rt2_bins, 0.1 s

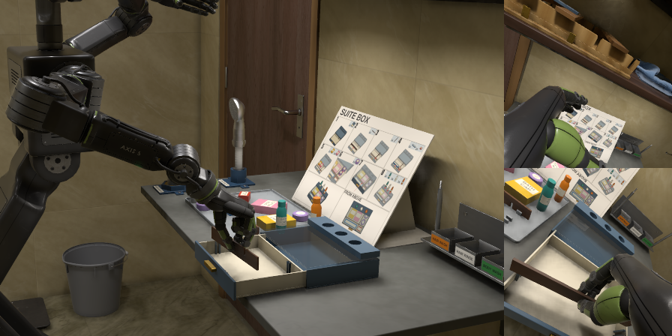R 268 -573 67, 7 0 -100, 100 -7 7, 0, tips 15 40 124, 25 52 126, 6 54 125, -11 43 56, -22 42 51. L 368 -123 550, 29 -87 -39, -95 -31 -2, 96, tips 15 12 123, 21 -106 124, 4 -106 125, -13 -107 122, -28 -104 102. Camera -328 -1829 598, 44 86 -25, 89 -45 2

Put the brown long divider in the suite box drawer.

0 128 126 128 130 127 124 255 128 128 128 128 128 128 128 128 128 128 128 128 128 128 128 128 128 128 128 128 128 0 128 128 128 128 128 128 128 128 128 128 128 128 128 128 128
